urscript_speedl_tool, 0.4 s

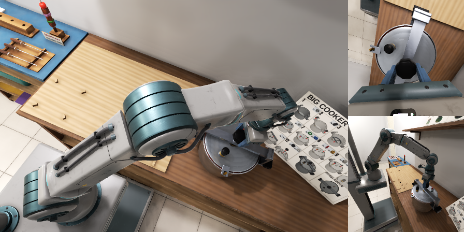R 312 618 251, -1 100 -1, -1 1 100, 52. Base. Camera 1626, 10 88 46, 99 -11 0

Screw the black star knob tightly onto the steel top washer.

speedl(in_tool([0.001, 0.001, 0.018, 0.00, 0.00, 0.00]), a=5)
rq_move(157)
set_base([0.000, 0.000, 0.000])
